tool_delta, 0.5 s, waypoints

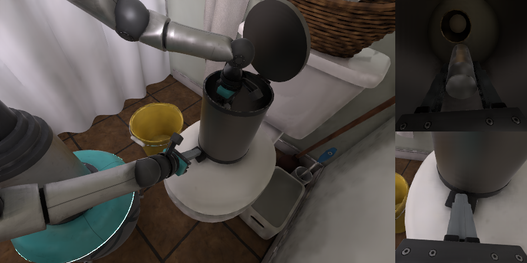R 29 520 323, 56 56 61, 74 -1 -67, 0. L 110 439 421, -3 100 2, -64 -1 -77, 43. Camera 966, 5 78 62, 100 -6 0

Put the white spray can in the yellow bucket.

R495499501500499500501 L497501422500500500490
